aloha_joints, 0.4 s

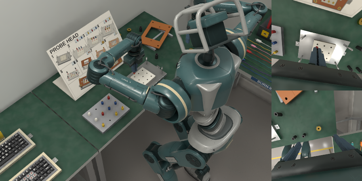R joints 61 88 -50 134 -83 98 -134, 301 -340 140, 1 0 -100, 0 -100 0, 110. L joints 102 22 -104 105 -81 79 -99, 404 38 95, -1 0 -100, 1 -100 0, 3. Torso joints 327. Base. Camera -385 871 1357, 43 -45 -78, -74 -68 -1
[1.782, 0.380, -1.808, 1.830, -1.411, 1.374, -1.721, 0.03, 1.065, 1.539, -0.875, 2.330, -1.451, 1.712, -2.346, 1.00, 0.327, 0.000, 0.000, 0.000]

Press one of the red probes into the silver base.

[1.766, 0.374, -1.817, 1.829, -1.429, 1.359, -1.717, 0.00, 1.065, 1.540, -0.875, 2.330, -1.451, 1.711, -2.346, 1.00, 0.327, 0.000, 0.000, 0.000]
